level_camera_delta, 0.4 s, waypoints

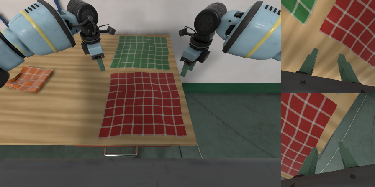R 206 364 379, 0 100 0, 72 0 69, 46. L -184 367 421, 0 100 -1, 39 -1 -92, 46. Base. Head 0 55. Camera 1274, 0 82 57, 100 0 0

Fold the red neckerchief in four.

R474510544500448500500 L520511519500526500500 B500500500
